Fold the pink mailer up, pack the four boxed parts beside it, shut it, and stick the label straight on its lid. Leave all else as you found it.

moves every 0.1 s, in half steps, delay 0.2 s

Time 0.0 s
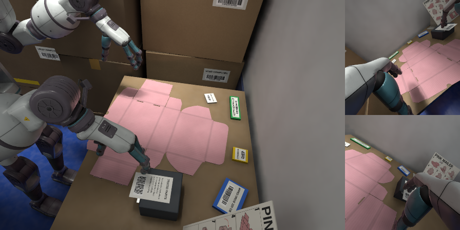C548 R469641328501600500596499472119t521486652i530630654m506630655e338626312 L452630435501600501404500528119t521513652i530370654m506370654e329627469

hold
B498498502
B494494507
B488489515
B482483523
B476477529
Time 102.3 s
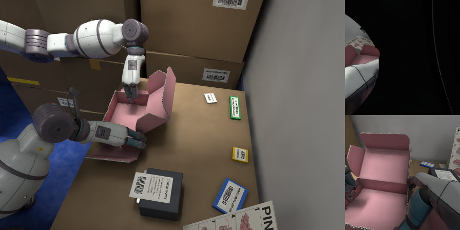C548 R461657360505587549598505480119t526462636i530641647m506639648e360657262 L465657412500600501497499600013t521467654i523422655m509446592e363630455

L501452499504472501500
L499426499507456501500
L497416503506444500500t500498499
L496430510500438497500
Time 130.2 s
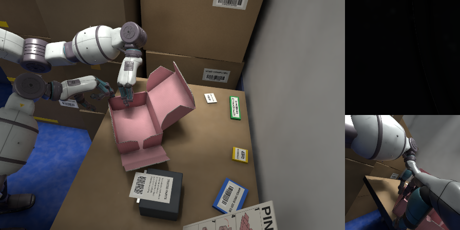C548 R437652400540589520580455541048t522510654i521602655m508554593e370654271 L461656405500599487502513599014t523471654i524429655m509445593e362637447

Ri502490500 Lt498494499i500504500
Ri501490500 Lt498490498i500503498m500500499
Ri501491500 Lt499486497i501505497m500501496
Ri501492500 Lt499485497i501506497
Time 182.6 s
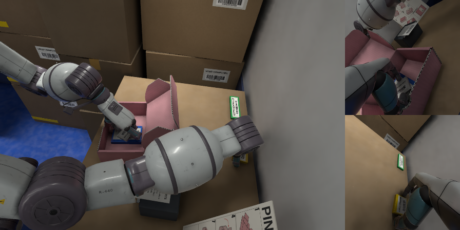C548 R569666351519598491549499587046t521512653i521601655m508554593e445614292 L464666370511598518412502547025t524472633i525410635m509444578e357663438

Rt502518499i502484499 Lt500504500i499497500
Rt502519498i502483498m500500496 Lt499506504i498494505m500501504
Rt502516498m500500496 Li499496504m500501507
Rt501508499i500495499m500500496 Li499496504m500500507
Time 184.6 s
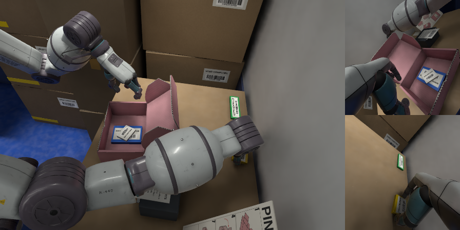C548 R569666351519598491549498587033t520520653i522591655m509556579e445615291 L463637402510599514409503542038t522482644i522401646m509446593e361654453

L565502601496490502500e514478523
L600502563496490502500
L622500529496490502500
L634502507497492503500
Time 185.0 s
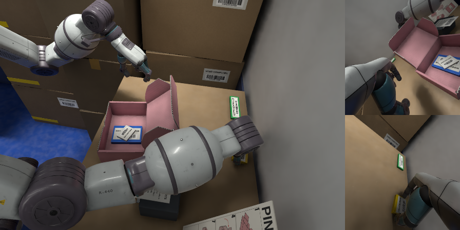C548 R569666351519598491549498587033t520520653i522591655m509556579e445615291 L475637422507599510406503535039t522483645i522401646m509446593e363650459

L636502504497492500500
L635502503496492499500
L635502503496492499500e597468455
L635500500499492499500e597462452
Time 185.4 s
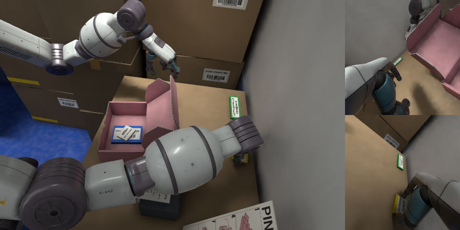C548 R569666351519598491549498587033t520520653i522591655m509556579e445615291 L503638424504600507404502530039t522483645i522401646m509446593e384644453

L636500495499492499500
L635502490497492497500
L634502483497492497500
L633502474497492497500
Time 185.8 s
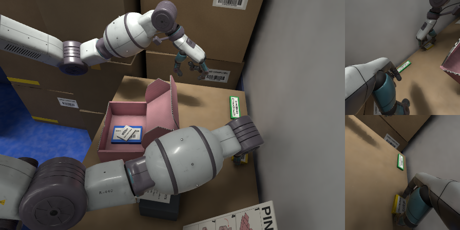C548 R569666351519598491549498587033t520520653i522591655m509556579e445615292 L531637424502600504403501524039t522483645i522401646m509446593e405634443

L633500469497492497500
L629504467497492497500
L623508468499492499500
L603534472500492497500
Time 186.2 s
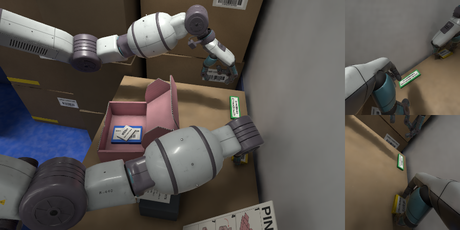C548 R569666351519598491549498587033t520520653i522591655m509556579e445615292 L558638419501600501402501519039t522483645i522401646m509446593e425617430

L582560477501494496500
L554578484501496496500
L529570491501498496500
L510554498
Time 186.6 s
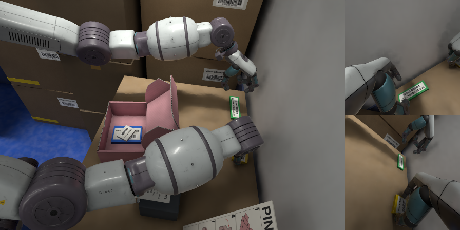C548 R569666351519598491549498587033t520520653i522591655m509556579e445615292 L576648414500600499401500515039t522483645i522401646m509446593e437601418

L503528500
hold
hold
hold
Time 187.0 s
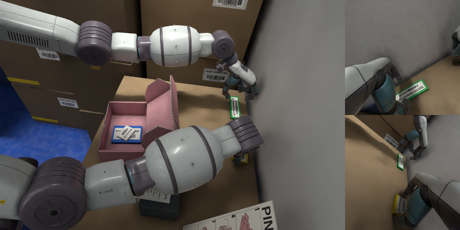C548 R569666351519598491549498587033t520520653i522591655m509556579e445615291 L577655414501600500401502514039t522483645i522401646m509446593e438602416

hold
L503504500
hold
hold
L503502500
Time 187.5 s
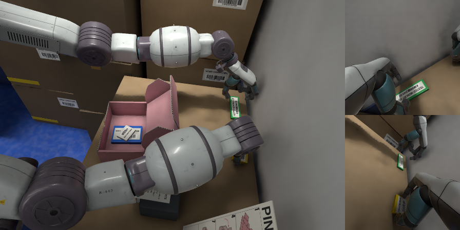C548 R569666351519598491549498587033t520520653i522591655m509556579e445615292 L577655414502600500401502514039t522483645i522401646m509446593e438602416

hold
hold
R500484500
R500456500
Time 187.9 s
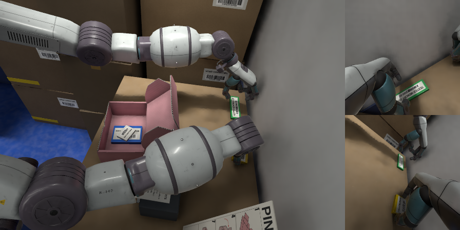C548 R569666351519598491549498587033t520520653i522591655m509556579e445615292 L577655414502600500401502514039t522483645i522401646m509446593e438602416

R501416499
R494394495
R472396480500498500500 Li499499500
R446416465
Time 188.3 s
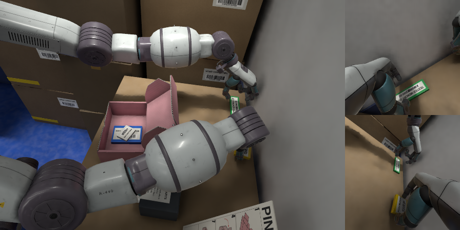C548 R569651351520598491549498587033t521520653i522591655m509556579e447612289 L577655414502600500401502515039t522483645i522402646m509446593e438602416

R422450449500496503500 Li500499500
R409478440500494503500t500518497m500500499 Li500499500
R401498433500494503500
R400500435500494503500
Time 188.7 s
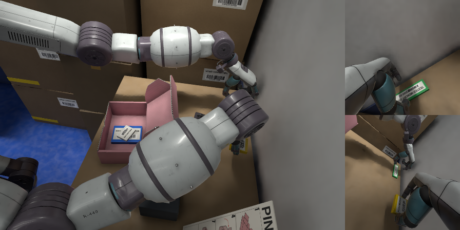C548 R554638342520598492546498589033t521520653i522591655m509556579e440622274 L577655414502600500401502514039t522483645i522401646m509446593e438602416

R395500443502492504500
R393502452500492503500 Li500499500
R388502464500494503500
R392502476499494504500 Li500498500
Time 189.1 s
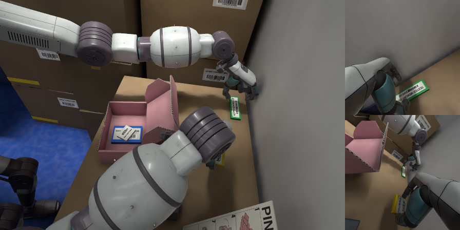C548 R532638330521597493542497591033t520520653i522591655m509556578e427634257 L577655414502600500401502514039t522483645i522401646m509446593e438602416

R430502488
R474502496
hold
hold
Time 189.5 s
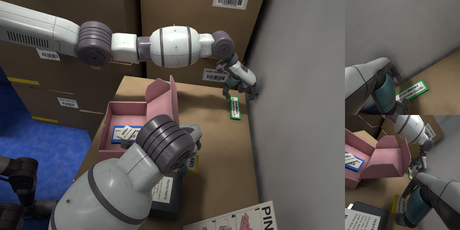C548 R517638326521598493539498592033t520520653i522591655m509556578e419639249 L577655414502600500401502514039t522483645i522400646m509446593e438602416

R500502500 Li499500500
Re494516524
Re490530550
R500500503e488534564
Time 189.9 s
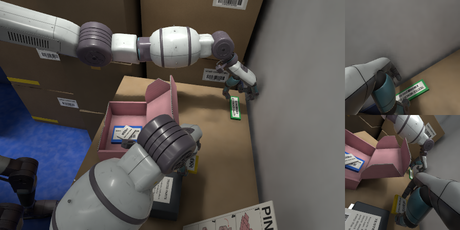C548 R517638326520598493539498592033t520520653i522591655m509556578e419640251 L577655414502600500401502515039t522483645i522400646m509446593e437602416

R500500503e489532566
Re488530567
R499500501500500500500e490526569
Re490522569
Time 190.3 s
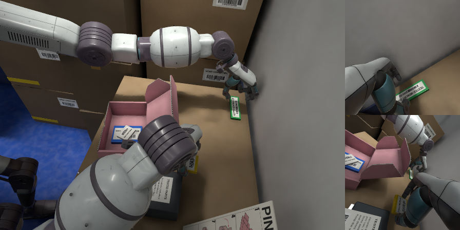C548 R517638326520598494539498592033t520520653i522591655m509556578e417647264 L577655414502600500401502515039t522483645i522401646m509446593e437602416

Re491516564
hold
hold
hold
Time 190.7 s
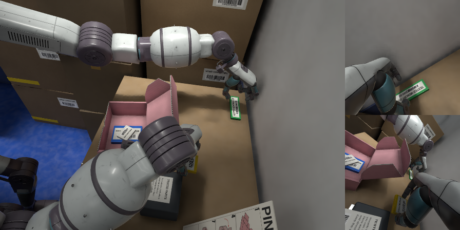C548 R517638327520598494539497592033t520520653i522591655m509556578e415650276 L577655414502600500401502515039t522483645i522401646m509446593e438602416

hold
hold
R452500497500498500500e478512456
R405500492500494500500
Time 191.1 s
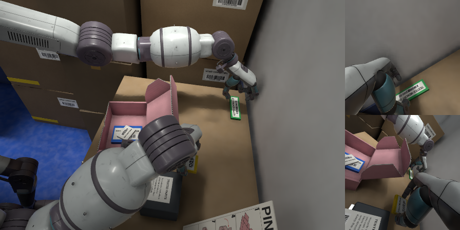C548 R517638327520598494539498592033t520520653i522591655m509556578e415650276 L577655414502600500401502514039t522483645i522401646m509446593e438602416

R379502488500494500500
R379500491501494501500 Li500499500
R381502495500494503500
R385502502500492503500e442522448
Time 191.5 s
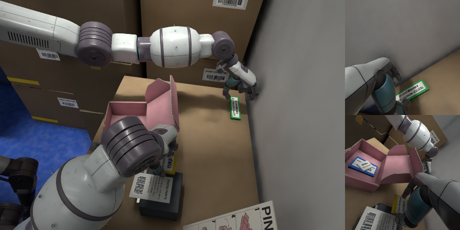C548 R495638325521598494536498593033t520520653i522591655m509556578e402657266 L577655414502600500401502515039t522483645i522401646m509446593e438602416

R394502528500492503500e458514460
R410502559500492503500e472514499
R437502591500492503500e494512543
R462502611500492503500e514504556
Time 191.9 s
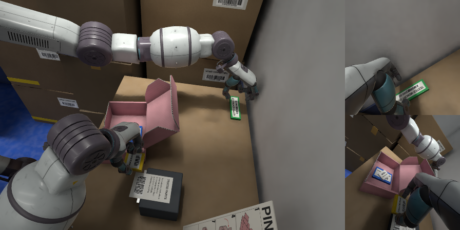C548 R473638331521598495531498595033t520520653i522591655m509556578e392662260 L577655414502600500401502514039t522483645i522401646m509446593e438602416

R478502617499494501500e537488536
R482502616500494500500e549476517
R482514610501494501500e542480516
R483526603503494500500e531486514
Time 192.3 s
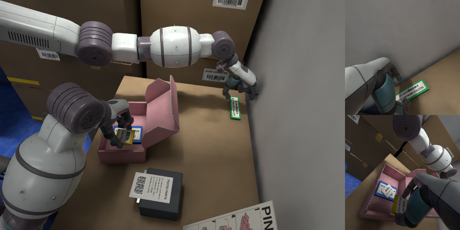C548 R466639355521598495526499596033t520520653i522591655m509556578e399660268 L577655414502600500401502514039t522483645i522401646m509446593e438602416

R490542569503494500500e514490491
R496548529e494500476
R499534504
R499514499
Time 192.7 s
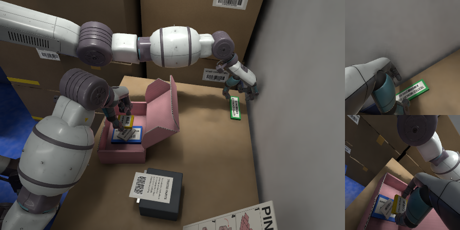C548 R464646370521598495523500597033t520520653i522591655m509556578e403657268 L577655414502600500401502514039t522483645i522401646m509446593e438602416

hold
Li499500500
hold
hold
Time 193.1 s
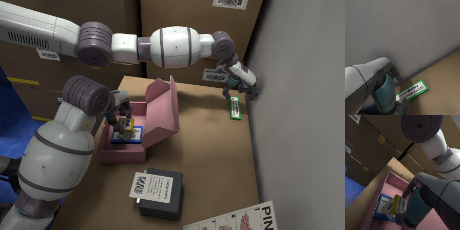C548 R464648370521598497523498597033t520520653i522591655m509556578e402658267 L577655414502600500401502515039t522483645i522401647m509446593e438602416

R500512500t500516498i503485497 L500516500
R501526501t500515498i502487498 L500534500
R500544500t500513498i502488498 L500554500
R501552499 L501562501t501499497i501501497
R500544500t500512499i501489498 L500554500t500498499i500501500
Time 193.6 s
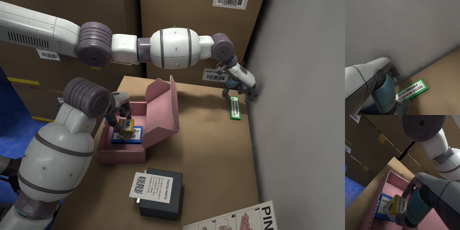C548 R464652370521598497523498597033t520520653i522592655m509556578e399659266 L577660414502600500401502515039t522483645i522401647m509446593e438602415

R500524500t500509499i501492499 L500538500t500496500i500503500m500500498
R500510500t500503500i500497500 L500526500t501493499i501506499m500501496
Rt501500500i500501500 L500532500t500495499i500504498
R504504501t500499500 Lt501494499i501504498m500500496
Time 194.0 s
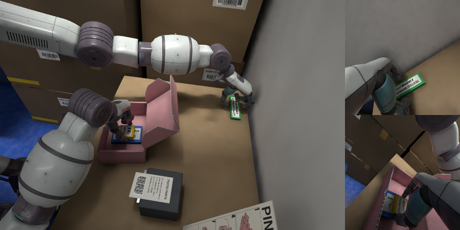C548 R463659370521598497523498597033t520520653i522592655m509556578e396661264 L577668414502600500401502515036t522481643i522404646m509446591e440599412

Lm500500496
R504500501t500499500i500501500 Lt501494499m500500496
R504494501t500497500i500503500 Lt501493499i500502499m500500496
R504474501t501495500i500507500m500499504 Lm500500496
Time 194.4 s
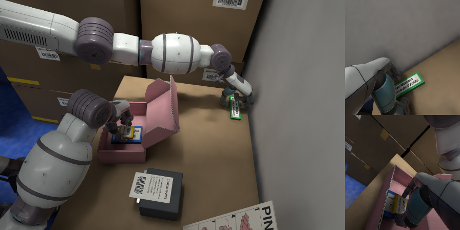C548 R463659370521598497523498597036t520518653i522594655m509556578e396661264 L577668414501600500401501514033t522481641i523408643m509446586e440597412

R506450500500502500500t501497500i500505500m500500507 Lt501492499i500502499m500500496
R505420491501506501500t501500500m500500507 Li500502499m500499497
R504406477502516504500i499500500m500500508 Lt501493499i500502499m500499498
R503426449505534507500m500500507e509494505
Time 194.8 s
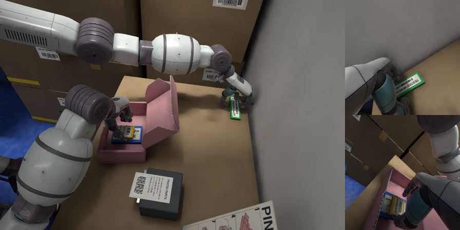C548 R463651369521598497524498597042t521515653i522600655m509555584e401658266 L577669414501600500401501514032t522480640i524409642m509446581e440597412

R503458419505552510500m500500505e475512489 Li500501498m500499499
R502484405506560511500
R502494402506564511500 Lt501494499
R502498402506564511500m500500501 Li500501499
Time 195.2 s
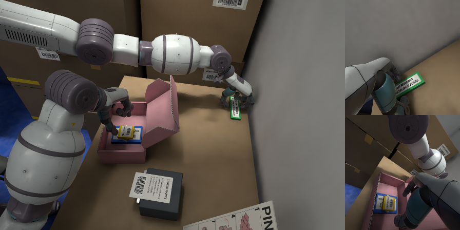C548 R463637357515599496550496586041t521516653i521600655m509555592e398659264 L577669414502600500401502514030t522478638i524410640m509445579e440598412

R503498404505564510500 Lt502494499i500501499
R503498404505564510500 L500518500i500501499
R502500405505562510500 Lt501496499
R501502421503550508500 Lt501496499i500500499
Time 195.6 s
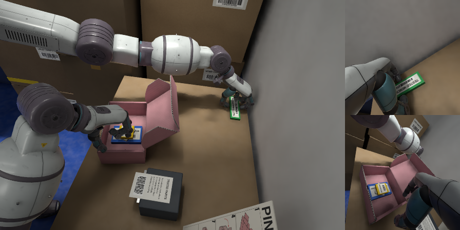C548 R462636336506600498583496555041t521516653i521600655m509555593e389663260 L577669414502600500401502515028t523476637i524411639m509444579e440598412

R501502442500536506500
R503502470499520504500 Lt501498499i500500499
R502502491499508501500 Lt501493496i501505496
hold
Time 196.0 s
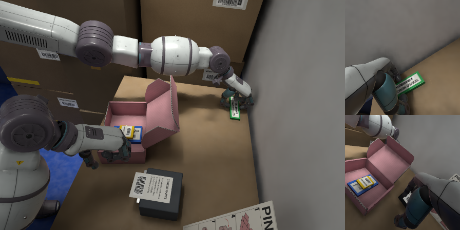C548 R462635321500600501597499525041t521516653i521600655m509555593e384665259 L577670414503600500401503515025t523473636i525412638m509444579e439600412

Lt501493497i501506497
hold
hold
R504504498
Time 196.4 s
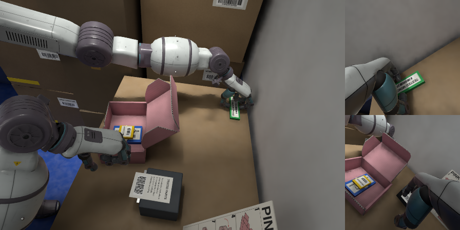C548 R462635321500600500597500524041t521516653i521600655m509555593e384665259 L577671414503600500401503515022t524471633i525414635m509444579e439600412

hold
hold
hold
L501482499
L501454499
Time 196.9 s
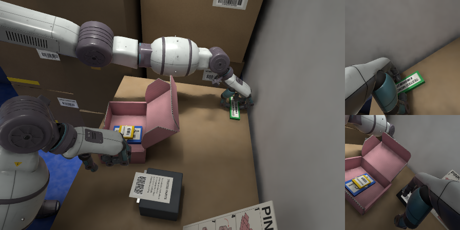C548 R462636321500600500597500524041t521516653i521600655m509555593e384665259 L577671414503600500401503515022t524471633i525414635m509444579e439600412

R501500501 L501416499
L499390501
L488380505
L469390507
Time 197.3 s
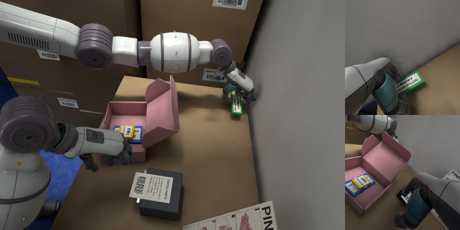C548 R463636321500600500597500524041t521516653i521600655m509555593e384665259 L577656414503600500401503515022t524471633i525414635m509444579e437603416

L440422516499502501500
L411454525499504501500
L393480530
L387490527500504503500e424578564
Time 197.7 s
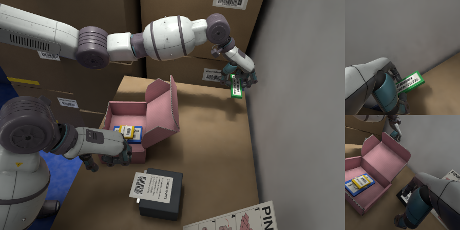C548 R463636321500600500597500524041t521516653i521600655m509555593e384665259 L565639417503600500401503515022t524471633i525414635m509444579e429614425

L385496526
L384498525499504504500
L382500521
L382500515499504504500
